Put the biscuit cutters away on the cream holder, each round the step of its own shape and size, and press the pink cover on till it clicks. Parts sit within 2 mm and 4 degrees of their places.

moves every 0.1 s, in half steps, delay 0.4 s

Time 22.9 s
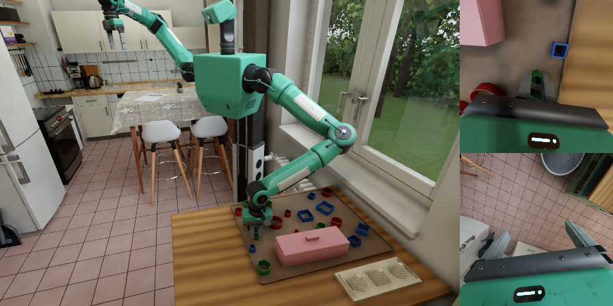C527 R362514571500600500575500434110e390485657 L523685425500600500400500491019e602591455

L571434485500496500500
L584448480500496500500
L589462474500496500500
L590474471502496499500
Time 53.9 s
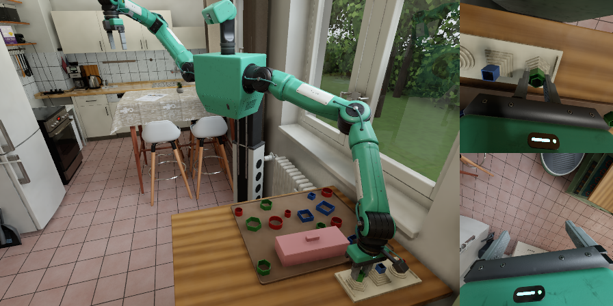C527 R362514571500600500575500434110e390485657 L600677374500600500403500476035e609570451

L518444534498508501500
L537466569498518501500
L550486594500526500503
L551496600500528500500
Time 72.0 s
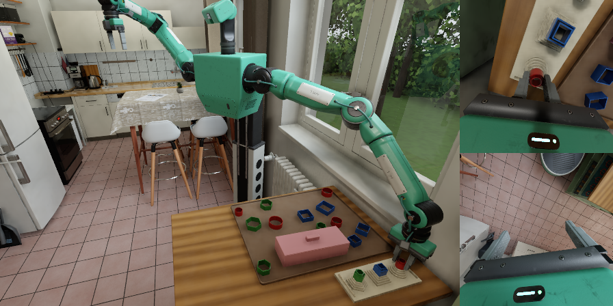C527 R362514571500600500575500434110e390485657 L640677384500600500452500588027e613566454

hold
hold
L499492503
L497466502
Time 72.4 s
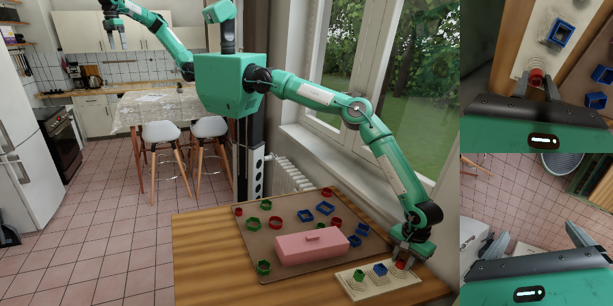C527 R362514571500600500575500434110e390485657 L640677384500600500452500588037e612567454

L487440506
L452450510500502500500
L417478517500506500511
L403494526500506500500
L403496533501504502500
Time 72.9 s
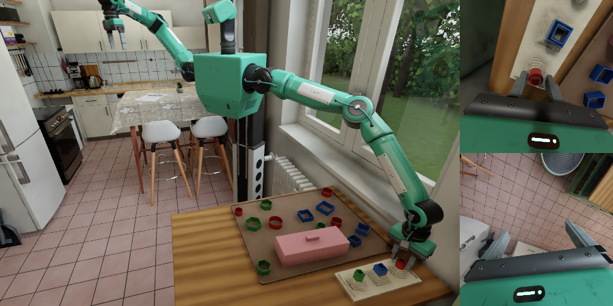C527 R362514571500600500575500434110e390485657 L640674384500600500452500588037e613563454

L409498543499504503500
L414498554498506501500
L421496566500506500500
L430496577501506502500
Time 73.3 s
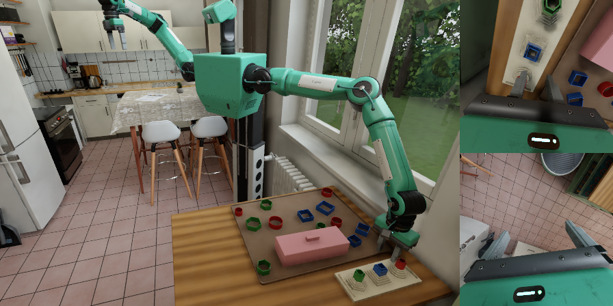C527 R362514571500600500575500433110e390485657 L624668388501600500455500589037e615548454

L439496585501506502500
L452498592501504502500
L465498598501504502500
L476500601500506500500e490466499
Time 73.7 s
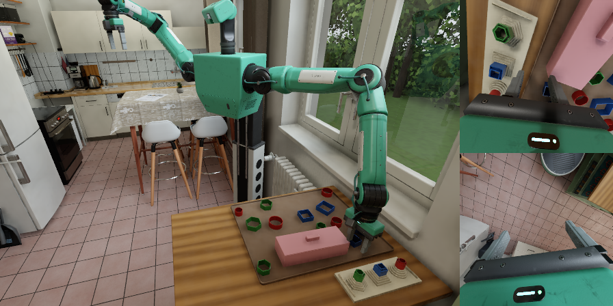C527 R362514571499600500575500434110e390485657 L605668399501600500459500591048e614538454

L485508595500506500500
L491522585501504502500
L496536551
L499542517
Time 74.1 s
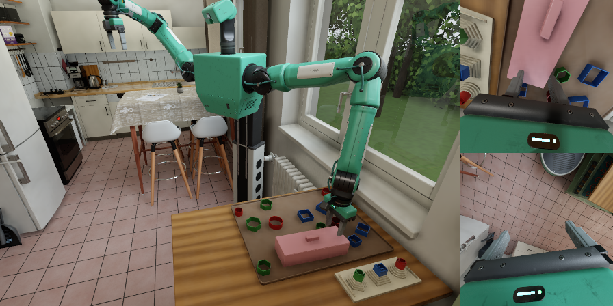C527 R362514571500600500575500434110e390485657 L594668419500600500462500593048e612529453

L499528503
L500508500
hold
hold
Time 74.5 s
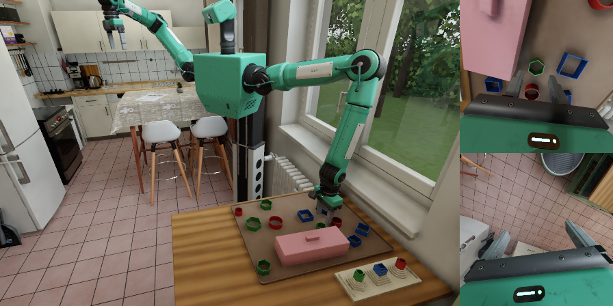C527 R362514572500600500575500434110e390485657 L592673436500600500465500594048e611529453

hold
hold
L502514499500502500500
L502528499
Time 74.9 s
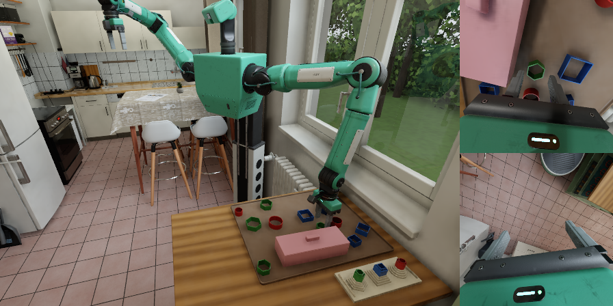C527 R362514571500600500575500434110e390485657 L592677436499600500465500594048e612533453

L501534502
L501532502
L501522502
L501508502
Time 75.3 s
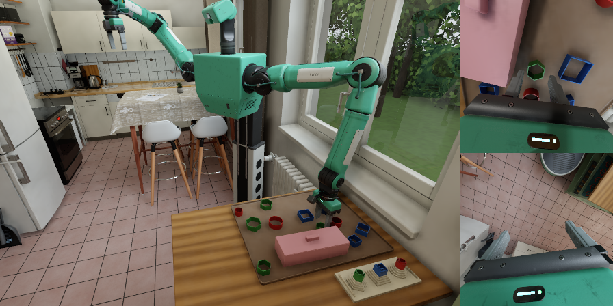C527 R362514571500600500575500434110e390485657 L592678435500600500466500594048e613534453

hold
L499498503
L499498503500500500481
hold
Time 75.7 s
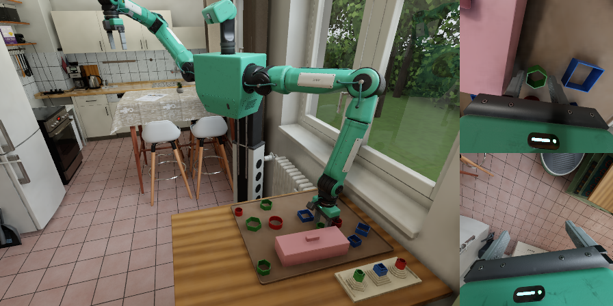C527 R362514571500600500575500434110e390485657 L592685435499600500466499594048e614542453

hold
hold
L501478502
L501444502500498500500
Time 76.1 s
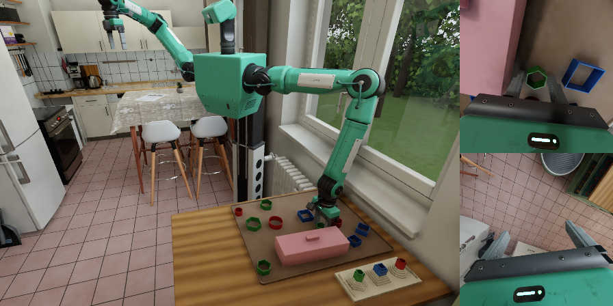C527 R362514571500600500575500434110e390485657 L592685435500600500466499594037e614542453

L509418495499494498500
L520408483500488500500
L539424465500484500500
L558454442500482500500
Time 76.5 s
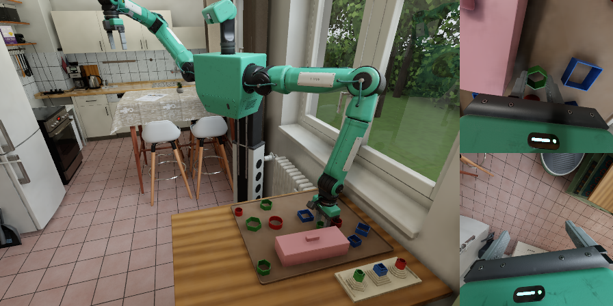C527 R362514571500600500575500434110e390485657 L592682435500600500466500594035e614540453

L563480422500482500500
L557494409500482500500
L545498400500482500500
L525498398500482500500
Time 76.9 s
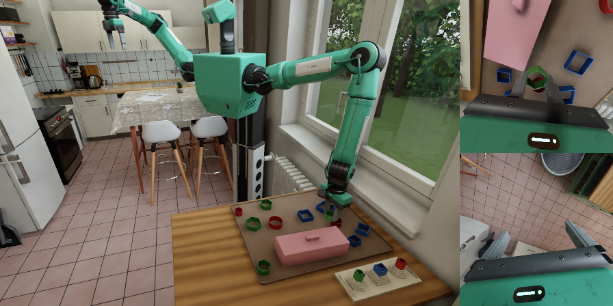C527 R362514572500600500575500434110e390485657 L598665429500600500457500590035e610522454

L507498395497482499500
L490500394497482499500
L475500401499484498500
L463502403499484498500
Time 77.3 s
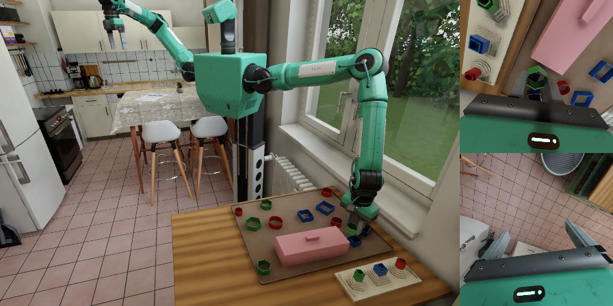C527 R363514571500600500575500434110e390485657 L609663408499600501445499583035e615528457

L461510420499486498500
L470522450498492497500
L481520476
L492508495497500499500
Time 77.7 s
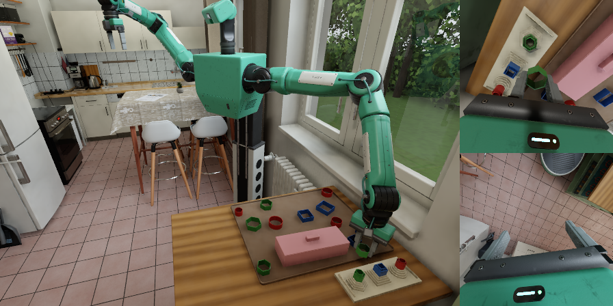C527 R362514571500600500575500434110e390485657 L606663384499600501434499575035e615544454

hold
hold
hold
L500514500500498500500
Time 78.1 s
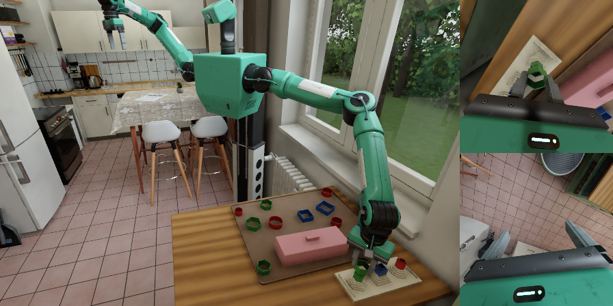C527 R362514571500600500575500434110e390485657 L600667374500600501430500572035e612561452

L500530500
L499538503
L499536503
L499528503
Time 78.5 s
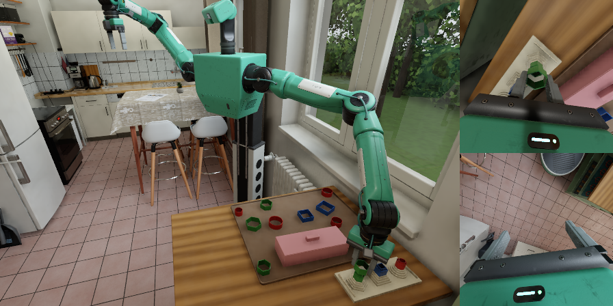C527 R362514571500600500575500434110e390485657 L600668374500600500430500572035e612561452

L502514503
L500508504
L499506503
hold
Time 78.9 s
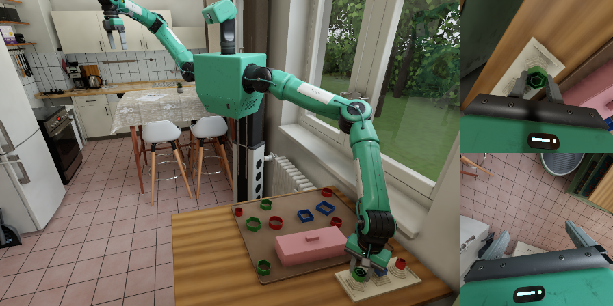C527 R362514571500600500575500434110e390485657 L600676374500600500430500571035e609569451

hold
L499498503500500500510
hold
hold
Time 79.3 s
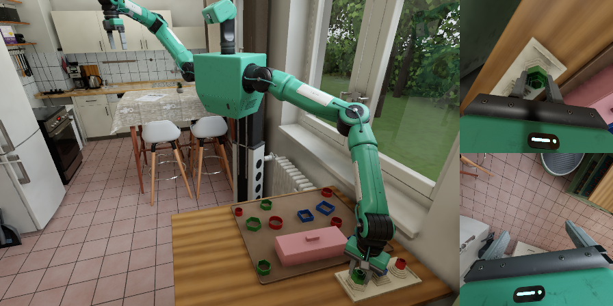C527 R362514571500600500575500434110e390485657 L600678374500600500430500571035e608571451

hold
L502492503
L503466510
L508438521500504500500
L520436549500512500500
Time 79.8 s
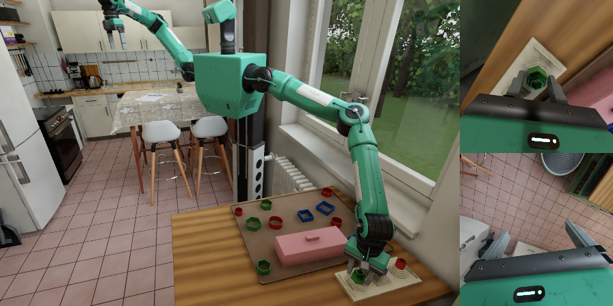C527 R362514571500600500575500434110e390485657 L600679374500600500430500571045e608571451

L531454579500518500503
L539472596501522502500
L539486600501522502500
L538498598501522502500e502432511
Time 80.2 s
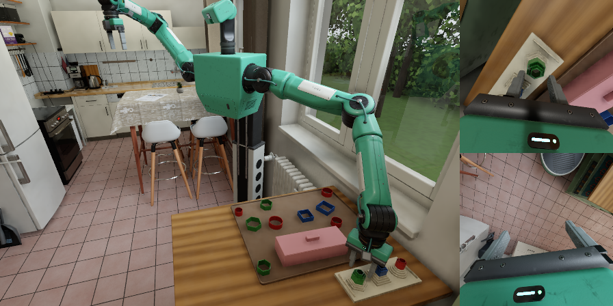C527 R362514571500600500575500434110e390485657 L602670377500600500431500573045e611563452

L540508597501522502500e506456513
L536526591500522500500
L531542579500522500500
L520550553501514502500
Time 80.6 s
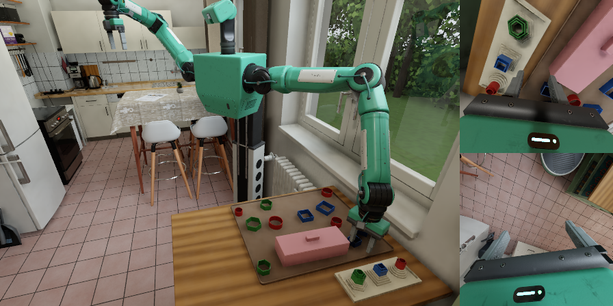C527 R362514571500600500575500433110e390485657 L610666397500600500444500583048e614539454

L509546523
L502528508
hold
L501496502499500498500
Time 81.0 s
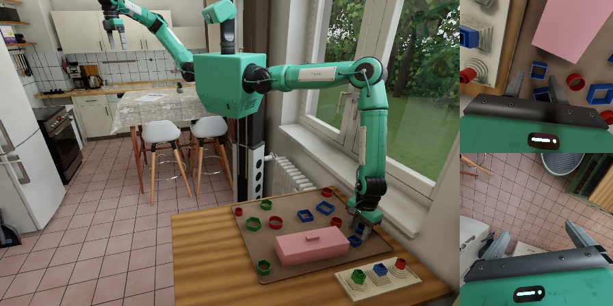C527 R362514571500600500575500434110e390485657 L617673415500600500458500591048e615534456

hold
hold
hold
hold
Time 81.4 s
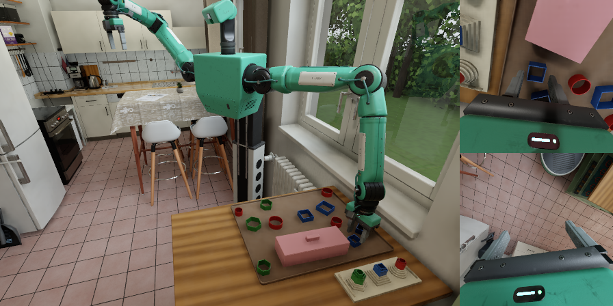C527 R362514571500600500575500434110e390485657 L618678417499600500459500591048e616539455

L502512499
L502526499
L499528503
L501520502
L499512503
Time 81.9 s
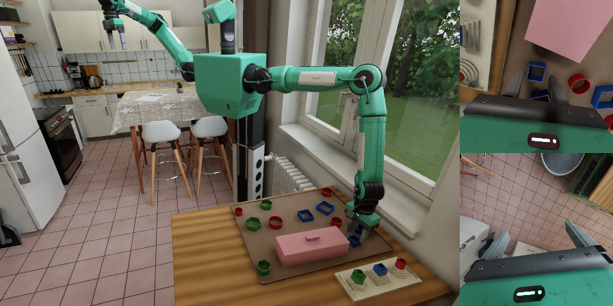C527 R362514571500600500575500434110e390485657 L618678417500600500459500591048e616539455

L499506503
hold
hold
L501496502500500500481
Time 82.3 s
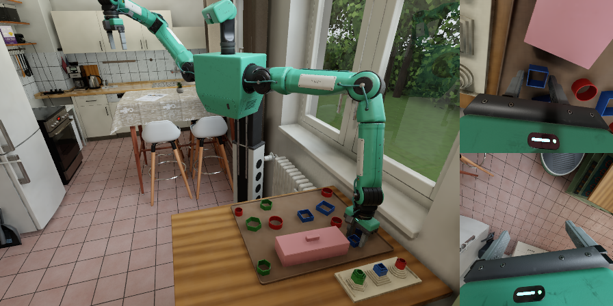C527 R362514571500600500575500434110e390485657 L618684416500600500459500591048e616544455

hold
L501498502
hold
L499494503
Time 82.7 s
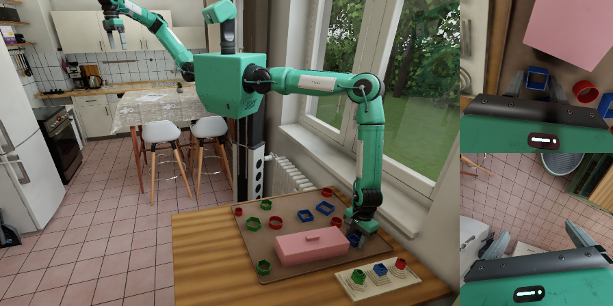C527 R362514571500600500575500434110e390485657 L618685416500600500459500591048e616546455

L500468500
L501440495
L500422481500506500500
L502420464500510500500
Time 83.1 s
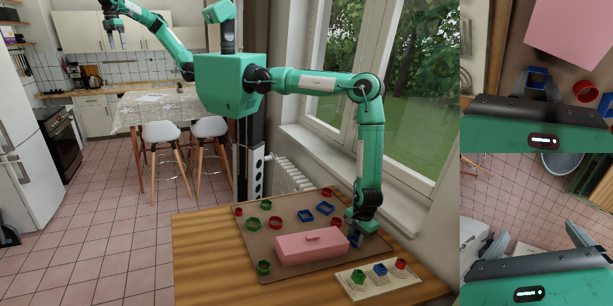C527 R362514571500600500575500434110e390485657 L618685416500600500459500591035e616545455

L503434442501510502500
L506452424501510502500
L506474413500510500500
L508492409499512498500
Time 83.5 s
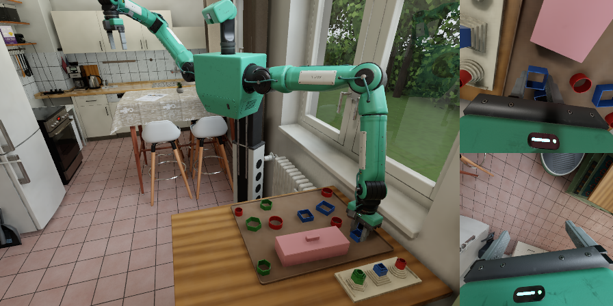C527 R362514571500600500575500434110e390485657 L618674414500600500461500592035e616536456

L506502410499512498500
L505506415499510498500
L504516444
L502522473
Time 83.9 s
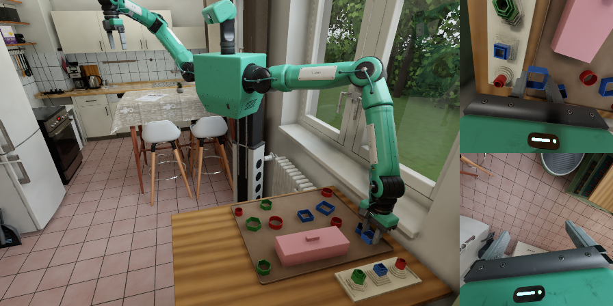C527 R362514571500600500575500433110e390485657 L619663398499600500468499595035e616536456

L500514493
hold
hold
L499498503
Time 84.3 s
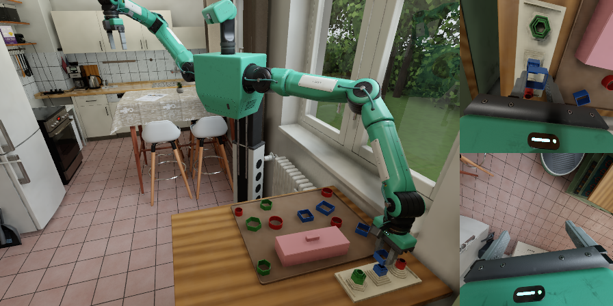C527 R362514571500600500575500434110e390485657 L620665380500600501475499597035e614553453

L501502502
L499514503
L499526503
L499536503
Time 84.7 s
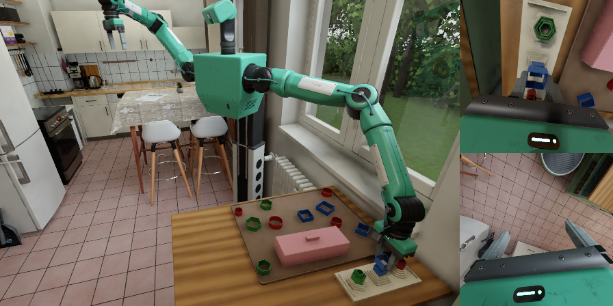C527 R362514571500600500575500434110e390485657 L620667379500600500475500597035e613556453

L499538503
L499528503
L499516503
L499508503
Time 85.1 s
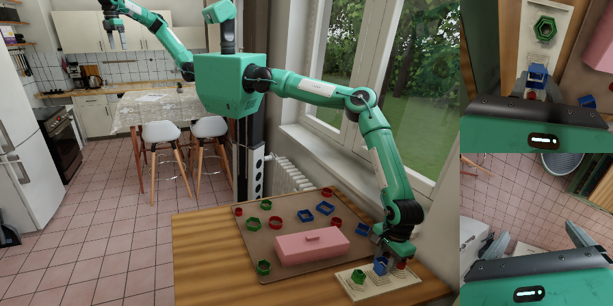C527 R362514571500600500575500434110e390485657 L620671379500600500475500597035e613559452

L499504503
hold
hold
L499498503501500502510
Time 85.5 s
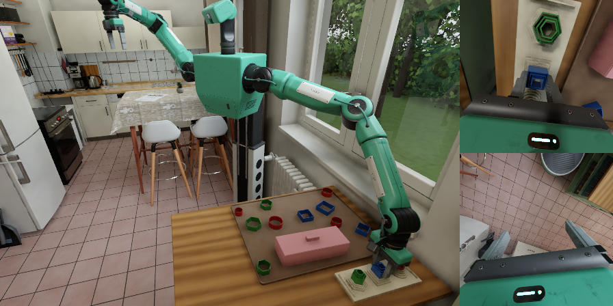C527 R362514571500600500575500434110e390485657 L620678379500600500475500597035e611566452

hold
hold
hold
L498478504
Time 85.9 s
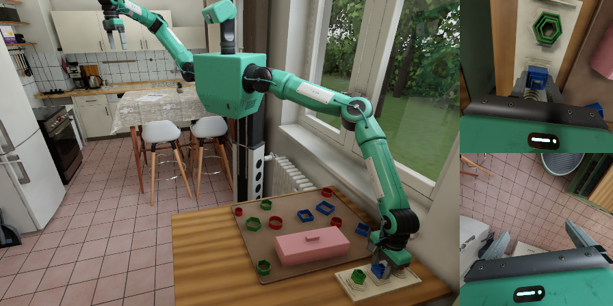C527 R362514571500600500575500434110e390485657 L620678379500600500475500597036e611566452

L496444505
L478424511499498498500
L447426525500496500500
L421444536500494500503
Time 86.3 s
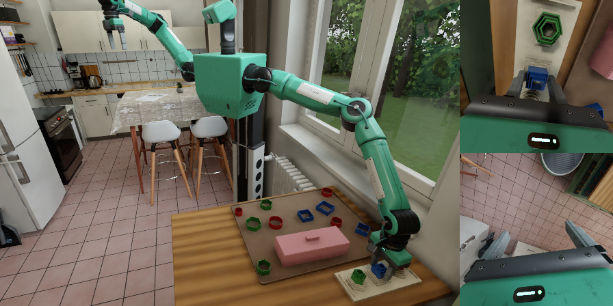C527 R362514571500600500575500434110e390485657 L620678379499600501475499597045e611567452

L406464542500494500500
L401482545501494502500
L402494547499494503500
L402498550498494501500
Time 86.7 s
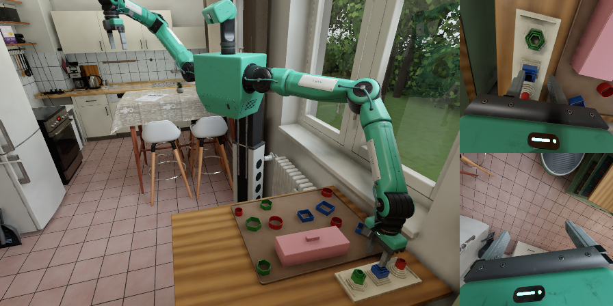C527 R362514571499600500575500434110e390485657 L612664382500600500473500596046e614551453

L404498553500494500500
L406496557501494502500
L405498559501494502500
L406498561500494500500
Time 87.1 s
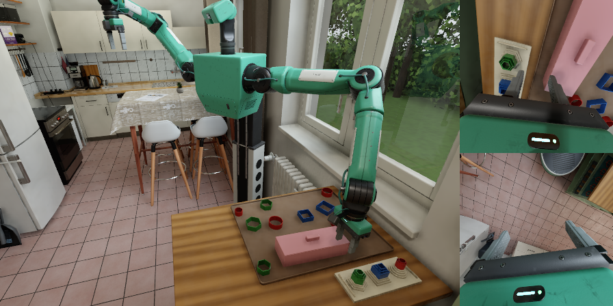C527 R362514571500600500575500434110e390485657 L590661392500600500468500595048e615541455

L409498562500494500500
L413498564501494502500
L412498567501494502500
L413498569500494500500
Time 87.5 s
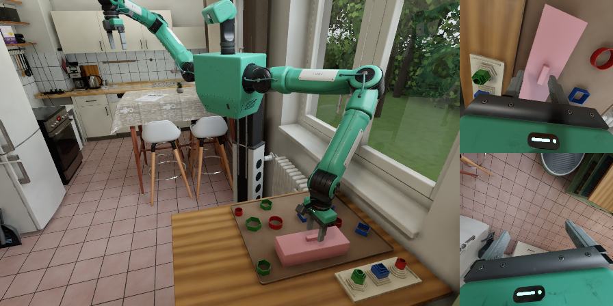C527 R362514571500600500575500434110e390485657 L569661405500600500464500593048e615541454

L417498571500494500500
L419498572501494502500
L417500576501494502500
L420502576500494500500
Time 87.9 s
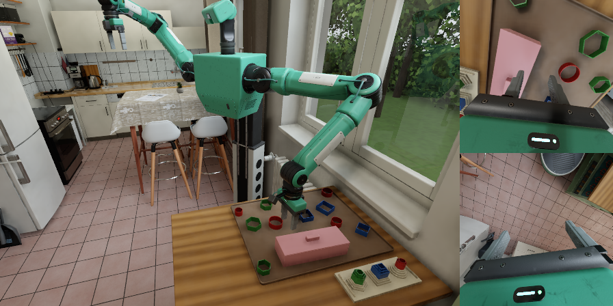C527 R362514571500600500575500434110e390485657 L549660419500600500460500592048e614547453

L425504578500494500500
L425510580500494500500e467584492
L427518581500494500500
L433532578500494500500
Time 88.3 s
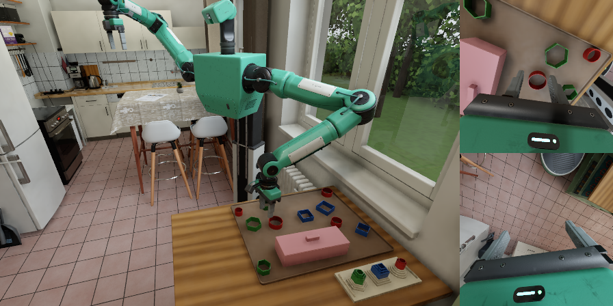C527 R362514571500600500575500434110e390485657 L531661435500600500456500590048e612560452

L443550572501494502500
L460558554501496502500
L479558531500498500500
L493544511
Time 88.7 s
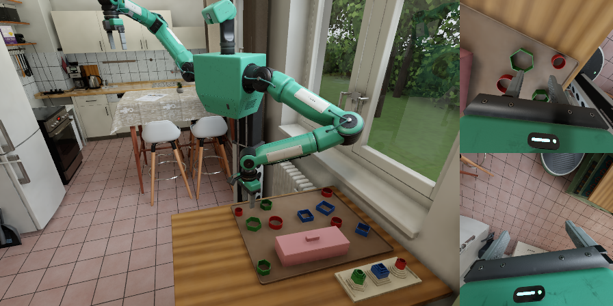C527 R362514571500600500575500434110e390485657 L514664453500600500451500587048e604579451

L499520503
hold
hold
hold
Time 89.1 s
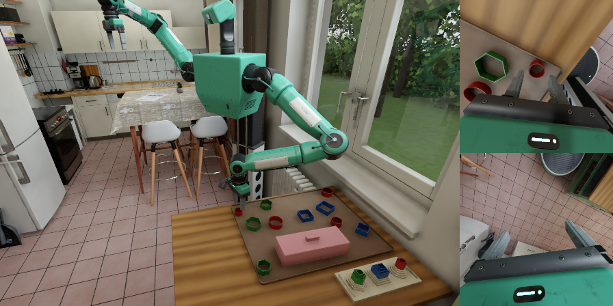C527 R362514572500600500575500434110e390485657 L506677462500600500449500586048e596597454

hold
L503498501
hold
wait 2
L503514501
